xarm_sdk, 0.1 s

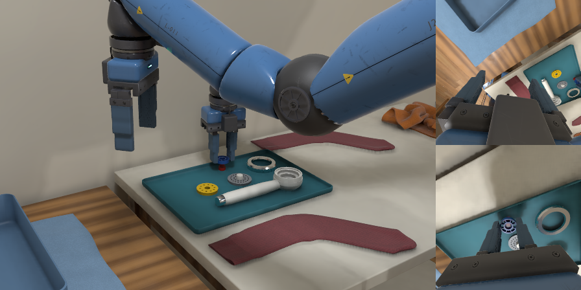R 552 -420 41, 0 0 -100, -83 -56 0, 32. L 617 -35 242, 0 0 -100, 0 -100 0, 94. Base. Camera 330 703 547, 19 -90 -39, -98 -21 2
right.set_servo_cartesian([552.1, -420.2, 40.6, -180.0, 0.1, -55.8])
right.set_gripper_position(294)
left.set_servo_cartesian([616.7, -34.7, 242.0, -180.0, 0.0, 0.0])
left.set_gripper_position(850)
base.move(0.0, 0.0, 0.0)

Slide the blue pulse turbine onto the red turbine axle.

right.set_servo_cartesian([552.3, -420.3, 33.2, -179.9, 0.1, -55.8])
right.set_gripper_position(203)
left.set_servo_cartesian([616.6, -34.5, 242.1, -180.0, 0.0, 0.0])
